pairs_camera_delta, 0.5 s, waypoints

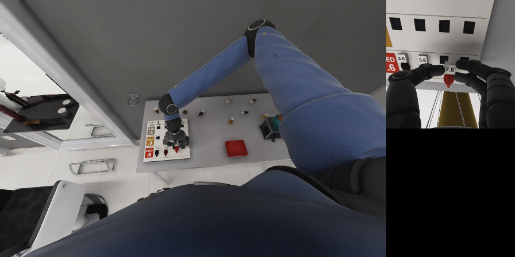R -104 105 844, -4 52 85, 100 -4 7, 20, tips 0 -23 158, 15 19 160, -15 18 160. Base. Head -9 59. Camera 1662, 0 -51 -86

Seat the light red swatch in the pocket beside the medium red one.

position x=-17 y=+18 z=+24 rotation rx=+0.0 ry=-1.1 rz=-0.8 grip=-15 thumb thumb_x=+0 thumb_y=+3 thumb_z=-1 index index_x=+0 index_y=-2 index_z=-1 middle middle_x=+0 middle_y=-1 middle_z=-1 | base forward=+0 left=+0 turn_left=+0.0 | head pan=+0.1 tilt=-0.1
